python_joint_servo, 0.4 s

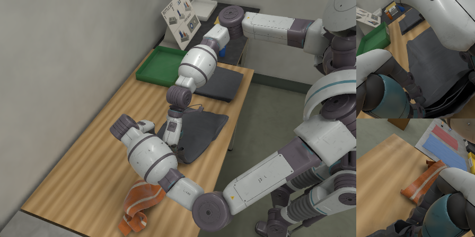R joints 102 20 -109 97 91 -34 -17, 595 165 102, 1 -1 -100, 1 100 -1, 0, tips 21 43 153, 31 61 155, 8 62 154. L joints 61 34 -39 83 85 -82 -63, 722 162 103, 0 -5 -100, 1 100 -5, 0, tips 24 -49 153, 33 -66 155, 7 -63 152. Torso joints 514. Base. Camera 275 949 1136, 25 -67 -70, -94 -35 0
right.servo_j([1.782, 0.357, -1.910, 1.695, 1.594, -0.590, -0.297])
right.gripper.move(0.000)
right.move_thumb(0.021, 0.043, 0.153)
right.move_index(0.031, 0.061, 0.155)
right.move_middle(0.008, 0.062, 0.154)
left.servo_j([1.059, 0.601, -0.688, 1.446, 1.480, -1.424, -1.095])
left.gripper.move(0.000)
left.move_thumb(0.024, -0.049, 0.153)
left.move_index(0.033, -0.066, 0.155)
left.move_middle(0.007, -0.063, 0.152)
torso.move(0.514)
base.move(0.000, 0.000, 0.000)

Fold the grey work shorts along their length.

right.servo_j([1.828, 0.449, -1.889, 1.776, 1.646, -0.622, -0.335])
right.move_thumb(0.026, 0.079, 0.138)
right.move_index(0.028, 0.037, 0.143)
right.move_middle(0.007, 0.051, 0.148)
left.servo_j([1.108, 0.568, -0.710, 1.500, 1.450, -1.451, -0.986])
left.move_thumb(0.026, -0.085, 0.136)
left.move_index(0.029, -0.043, 0.143)
left.move_middle(0.007, -0.058, 0.148)
